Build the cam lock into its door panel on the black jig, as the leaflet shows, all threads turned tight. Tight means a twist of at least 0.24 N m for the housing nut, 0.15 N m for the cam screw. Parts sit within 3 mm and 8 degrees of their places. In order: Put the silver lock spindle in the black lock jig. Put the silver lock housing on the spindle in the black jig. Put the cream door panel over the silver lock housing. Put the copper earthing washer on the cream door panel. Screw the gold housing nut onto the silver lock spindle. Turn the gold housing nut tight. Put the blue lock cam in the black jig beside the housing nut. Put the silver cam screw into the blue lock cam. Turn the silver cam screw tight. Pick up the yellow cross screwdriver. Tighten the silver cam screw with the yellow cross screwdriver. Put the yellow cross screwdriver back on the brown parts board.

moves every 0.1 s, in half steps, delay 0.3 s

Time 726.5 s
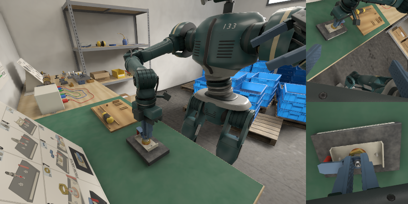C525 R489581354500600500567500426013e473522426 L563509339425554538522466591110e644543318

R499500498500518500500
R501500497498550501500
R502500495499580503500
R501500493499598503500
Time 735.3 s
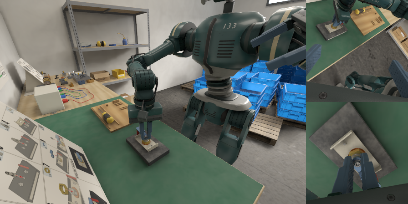C525 R488581351500600500408500460013e476528424 L563509339425554538522466591110e644543318

R505500507501392497500
R502500506502392499500
R500500506502392499500
R500500506504390498500
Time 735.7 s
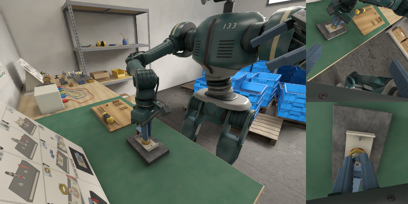C525 R489581352500600500456500410013e475526425 L563509339425554538522466591110e644543318

R499502507504396498500e495492504
R498504505502416499500
R498502505502442499500
R499500503502470499500
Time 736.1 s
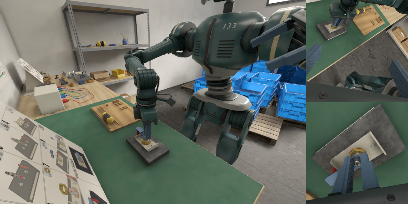C525 R489581353500600500533500406013e473522426 L563509339425554538522466591110e644543318

R500500500500490500487
hold
R500500500500500500500
hold
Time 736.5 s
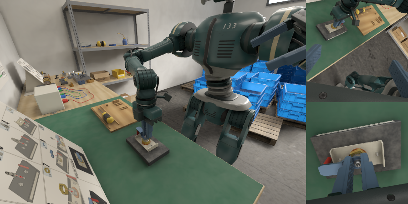C525 R489581354500600500564500423013e473521426 L563509339425554538522466591110e644543318

R500500500500506500500
R501500497500532500500
R502500495498564501500
R501500493498590501500
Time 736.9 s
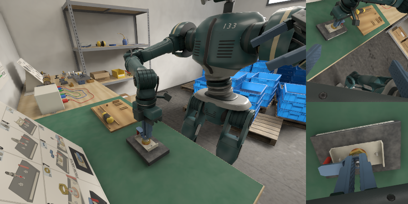C525 R489581354500600500564500423009e473521426 L563509339425554538522466591110e644543318

R501500493496602502500
R501500491496606502500
R499500492496606502500
R497500493498608501500e509520496
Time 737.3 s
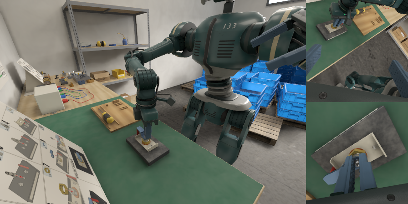C525 R489581353500600500509500400009e474523425 L563509339425554538522466591110e644543318

R497500493496608502500
R495502493497608503500
R493502494497608503500
R492500497498608501500
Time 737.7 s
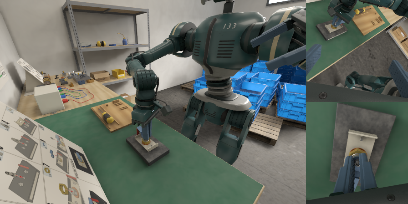C525 R489581352500600501445501417010e475526425 L563509339425554538522466591110e644543318

R492500497496608502500
R491500499497608503500
R492500501499608503500
R493500503498608501500
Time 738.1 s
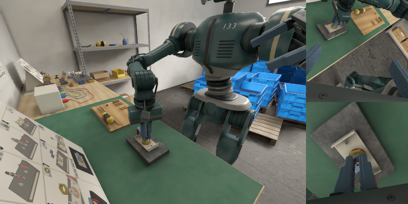C525 R488581351501600500402501480010e477529424 L563509339425554538522466591110e644543318

R495500504498604501500
R498500505499584503500
R498500505501560502510
R499502503500532500506
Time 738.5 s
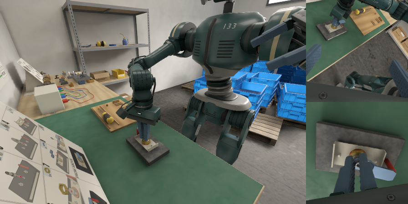C525 R486581351500600500422501563009e478532425 L563509339425554538522466591110e644543318

R503502501
hold
R500498500
R500490500
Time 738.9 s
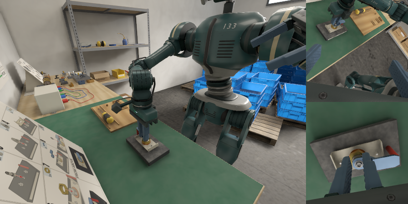C525 R486581352500600500443500582015e478534425 L563509339425554538522466591110e644543318

R500482500500500500525e501498497
R500476500
R500474500
R500482500
